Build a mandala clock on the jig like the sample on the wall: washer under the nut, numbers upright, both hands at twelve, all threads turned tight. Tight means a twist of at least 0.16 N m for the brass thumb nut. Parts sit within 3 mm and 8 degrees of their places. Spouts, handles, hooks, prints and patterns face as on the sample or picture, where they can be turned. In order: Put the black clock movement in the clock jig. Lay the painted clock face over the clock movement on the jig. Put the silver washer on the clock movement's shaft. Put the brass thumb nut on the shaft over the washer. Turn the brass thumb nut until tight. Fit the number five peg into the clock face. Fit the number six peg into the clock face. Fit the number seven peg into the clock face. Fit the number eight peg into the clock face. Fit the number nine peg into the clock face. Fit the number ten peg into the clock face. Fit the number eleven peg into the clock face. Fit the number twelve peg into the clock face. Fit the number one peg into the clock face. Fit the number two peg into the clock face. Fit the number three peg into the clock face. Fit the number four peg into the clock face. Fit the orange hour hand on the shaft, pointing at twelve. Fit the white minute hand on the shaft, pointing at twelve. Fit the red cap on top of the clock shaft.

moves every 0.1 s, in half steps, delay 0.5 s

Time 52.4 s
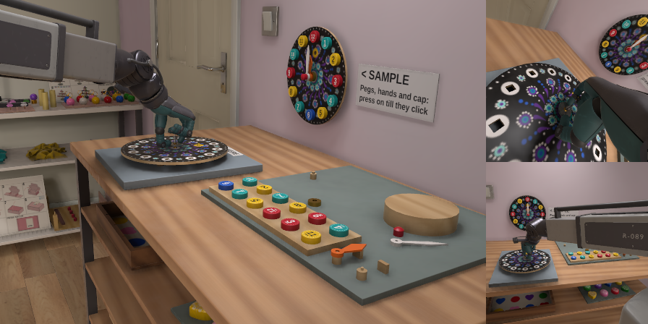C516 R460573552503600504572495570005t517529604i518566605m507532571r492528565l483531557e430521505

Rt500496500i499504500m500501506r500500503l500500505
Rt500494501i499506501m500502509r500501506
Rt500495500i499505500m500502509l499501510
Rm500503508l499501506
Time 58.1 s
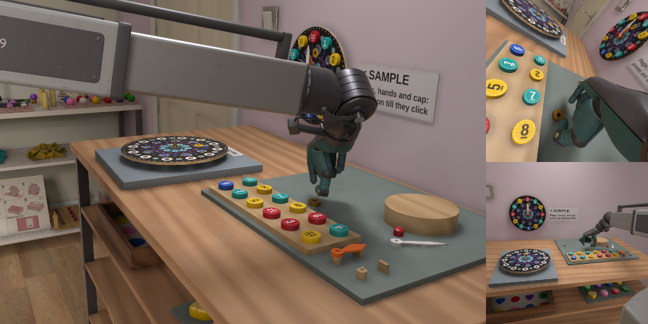C516 R536575480500600504493496600017t517523604i517573605m506536587r491532578l482532571e519523443

R501510498
R501506498
Rt500501500i500499500
Rt500504500i500495500
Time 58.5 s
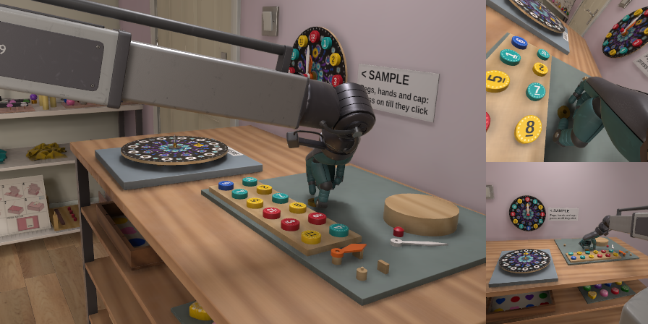C516 R536581480500600504493496600017t517523604i517573605m506536587r491532578l482532571e519528443

Rt501508500i501492500
Rt500511501i501489500
Rt500502500i500499500m500500499l501500500
Rt500503498i500497498m500499497r500499496l501499497
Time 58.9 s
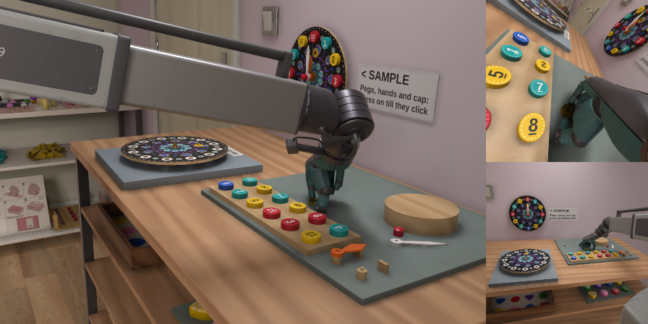C516 R536583480500600503493497600016t517524604i517573605m506536587r491532578l482532571e519529443

Rt501506497i501493496m500498496
Rt501507497i501492496m500498496r500499496l502499496
Rt501509498i501491497m500498496r500499496l502500496
Rt501509497m500498496r500499496l502500496
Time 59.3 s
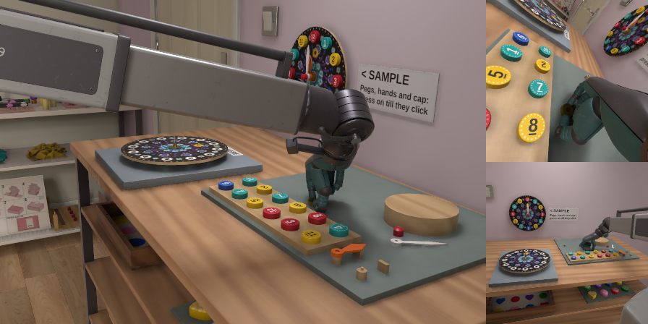C516 R536583480500600504493496600007t517530604i518566605m506536587r491532578l482532570e519529443

Rm500498496r500499496l501499496
Rm500499496r500499496l501499496
Rm500499496r500499496l501499496
Rm500499496r500499496
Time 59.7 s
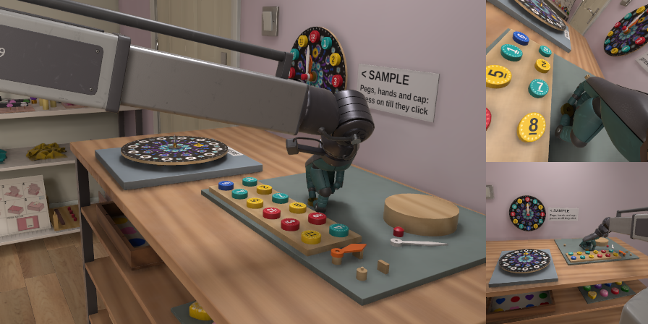C516 R536583480500600504493496600005t517530603i518566604m506534583r492531575l483531567e519530443

R502502501m500499496r500499496l500500498
R502496501m500499496r500500496
R500488500
R499480502500498500500t501509496i502491496m500500498r500500496l500501499
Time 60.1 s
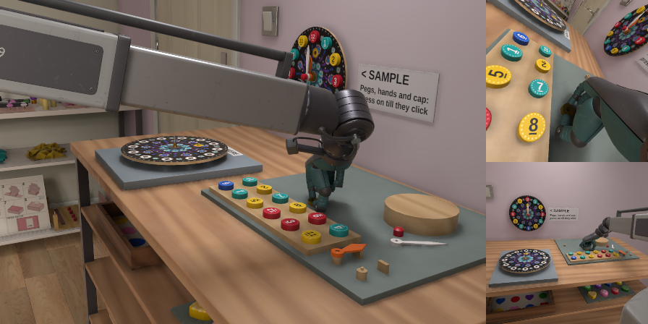C516 R536583480500600504493496600004t517530603i518566604m507532578r492529570l484530561e519530443

R492468510500492500500
R479458524500484500500m500501498
R455452544500470500500
R436452564500458500500
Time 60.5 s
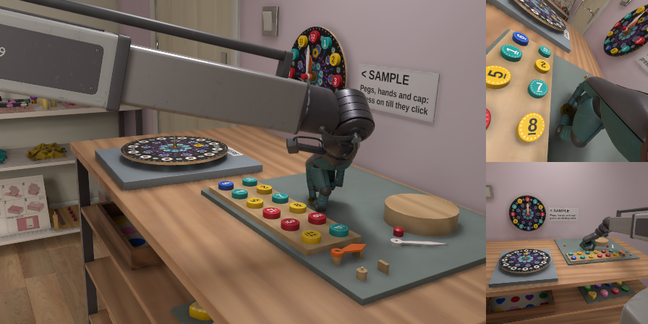C516 R536582480500600503493497600003t517530604i518565604m507531573r492529567l483530558e519529443

R422460578499452502500
R414470586499448502500
R410476590500446500500
R407478591500446500500
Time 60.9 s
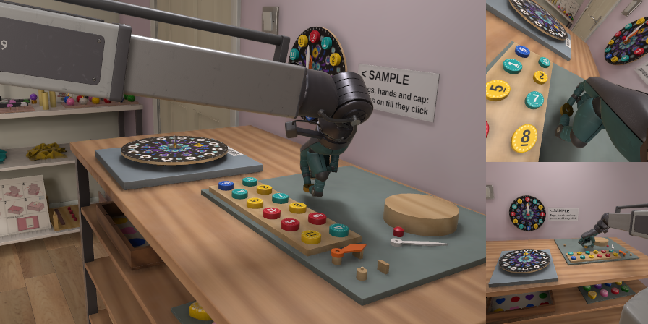C516 R533575484500600503484497599004t517530604i519565604m507532571r492529564l483531557e518524445

R408478591499448502500
R408480591499448502500
R408482590500448500500
R408484590500448500500
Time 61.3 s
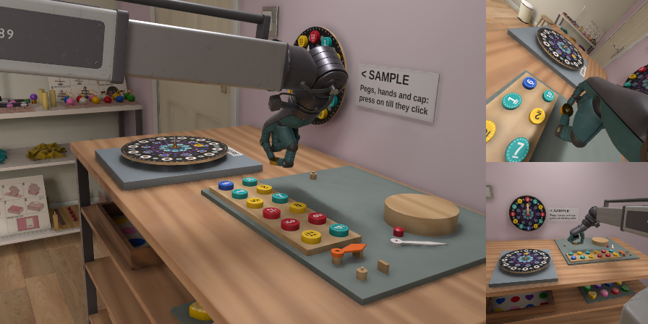C516 R516567500499600502451498587004t517530604i519565604m507532571r492529564l483531557e512516462

R408486591500448500500
R410490590500448500500i501492497m500501499
R410494590500448500500
R412498587499450502500
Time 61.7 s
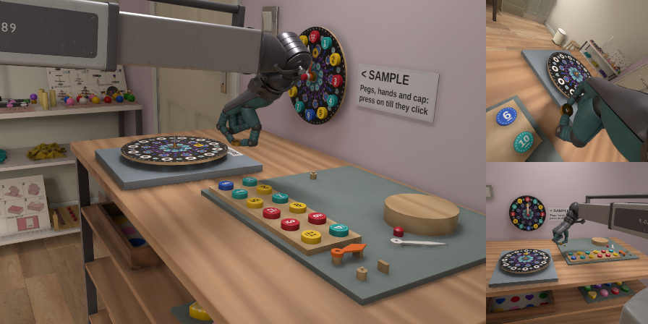C516 R496563520499600501422499562004t517530604i519565604m507532571r492529564l483531557e502512487

R423502574499456502500
R440506560502466501500
R466508534502480501500t502510495
R486508514
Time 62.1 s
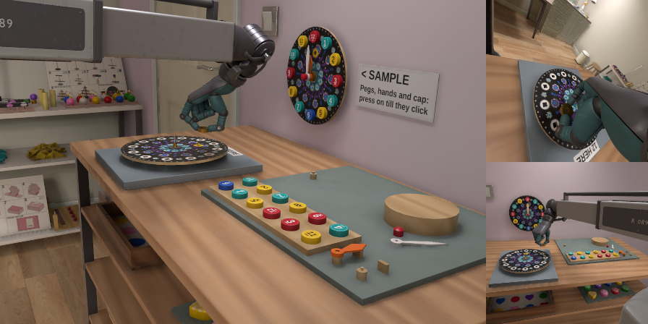C516 R476560539500600500404500528004t517530604i519565604m507532570r492529564l483531557e489509513

hold
hold
hold
hold
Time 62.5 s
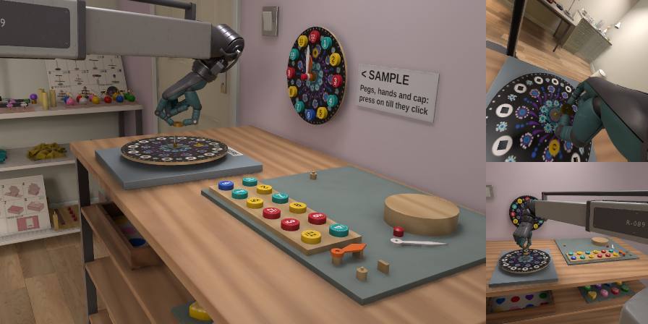C516 R460561554500600500400500497004t518530604i518565605m507533570r492529564l483531557e474510538

R503500499500498500500
hold
R501500498500500500500
hold
hold
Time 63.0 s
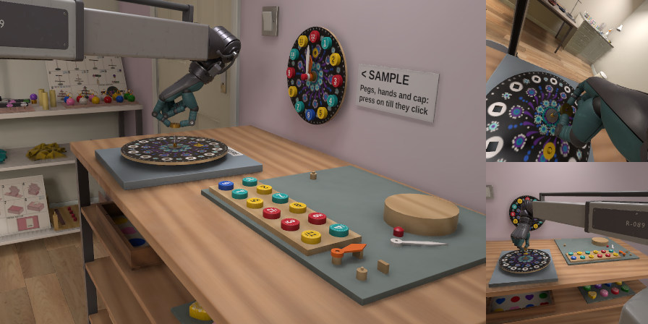C516 R460562555500600500400500497004t518530604i518565605m507533570r492529564l483531557e474511538

hold
hold
hold
R503498499
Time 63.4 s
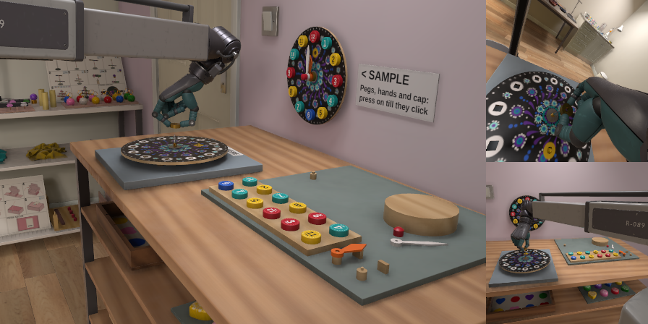C516 R460562555500600500400500496004t518530604i518565605m507533570r492529564l483531557e474511539

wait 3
R502504496501500498500
R500510496500500496500
R500516494500500496500
R500518494500500494500
R502520496500500496500
R501518498
R503518499
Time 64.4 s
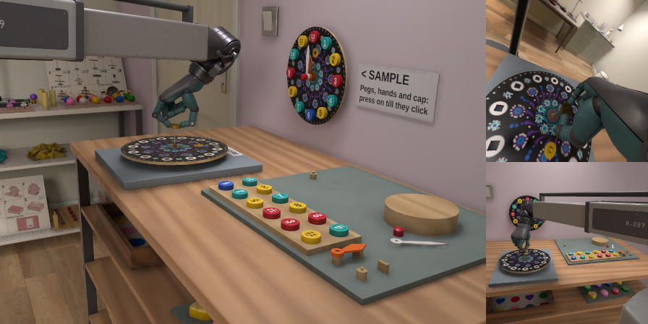C516 R460563554501600500400501497004t518530604i518565605m507533570r492529564l483531557e473511538

R501516498
R501514498
R503514499
R503512499t500510494i501493497
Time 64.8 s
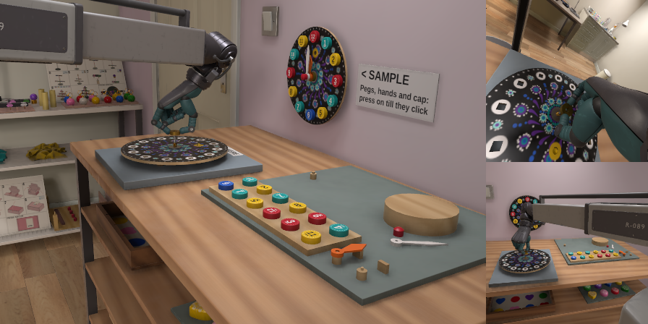C516 R460567554504600500400504497004t518530604i518565605m507533570r492529564l483531557e472514538

R501510498
R501506498
R501504498
hold
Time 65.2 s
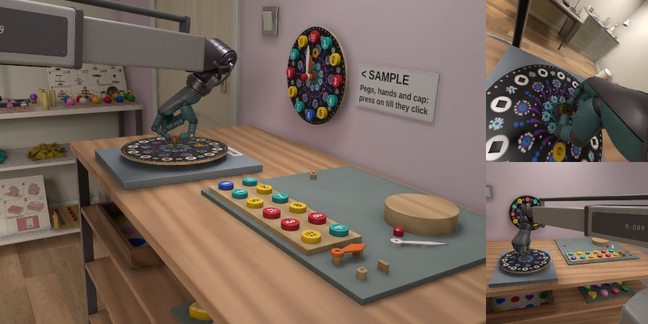C516 R460570554504600500400504497004t518530604i518565605m507533570r492529564l483531557e471517538

hold
hold
R503500499500500504500
R503502499501504509500
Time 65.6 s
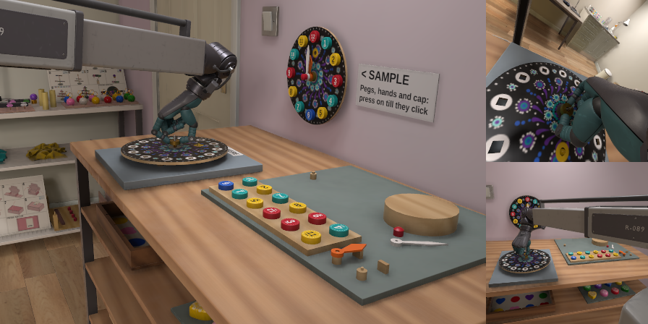C516 R460572554504600500400504496004t518530604i518566605m507533570r492529564l483531557e472519538

R503504499501522507500
R503504499501546503500
R504502500500576500500
R505500498500600500500
R503500497500610500500
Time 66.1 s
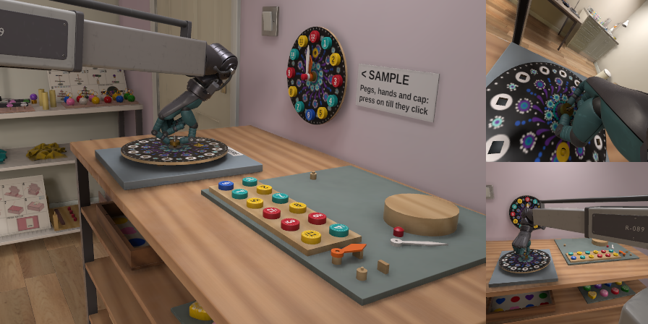C516 R460573554502600500400502497004t518530604i518566605m507533570r492529564l483531557e472519538

R503500497500612500500
R503502497501610498500
R503502497501612498500
R502502496501612498500
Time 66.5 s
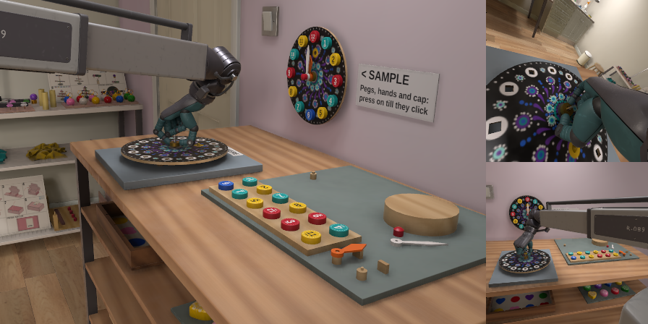C516 R460573554500600499407501538004t518531603i518566605m507533570r492529564l483531557e473521529

R502502496499612497500
R502502496499608497500
R501502498500602496500
R501502498500602496500
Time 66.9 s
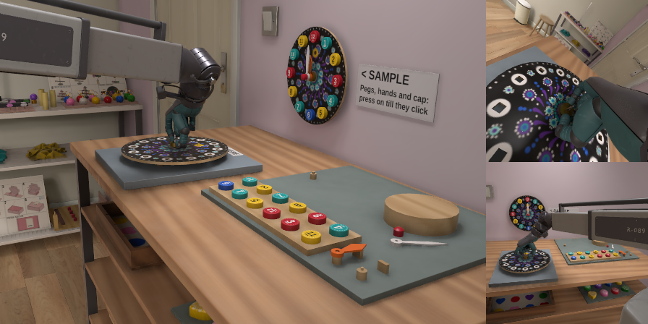C516 R461573553499600499464501593004t518531603i518566605m507533570r492529564l483531557e462520510

R501502498499606497500
R503502497497608497500
R503502497497610497500
R503502499497614497500
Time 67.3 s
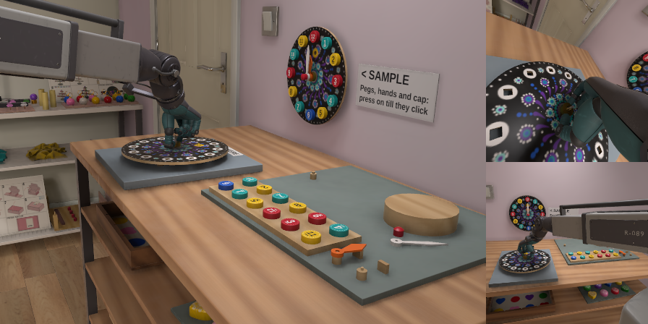C516 R460573552498600500542501591004t518531603i518566605m507533570r492529564l483531557e443520504

R503502499496614498500
R502500501496612498500
R502500501496612500500
R502502501496612500500
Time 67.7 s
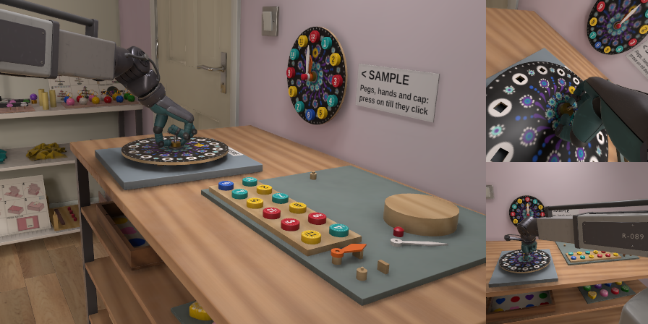C516 R460574552499600501593501536004t518531603i518566605m507533570r492529564l483531557e428520513

R502500501496612500500
R503500499496580500500
R503500499495536502500
hold
